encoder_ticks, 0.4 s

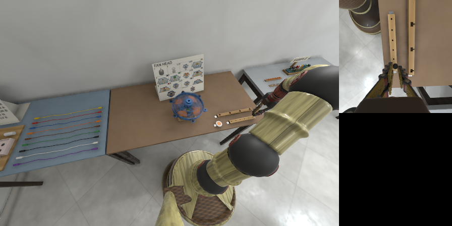R joints 57 18 28 82 1 51 -150, 373 -515 82, 1 0 -100, 100 5 1, 15. Torso joints 116. Base. Camera 42 173 793, 51 -7 -86, -15 -99 0
2692,2257,2362,2982,2054,2631,341,15,116,0,0,2048

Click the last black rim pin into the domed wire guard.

2603,2113,2376,3108,2052,2637,451,0,116,0,0,2048
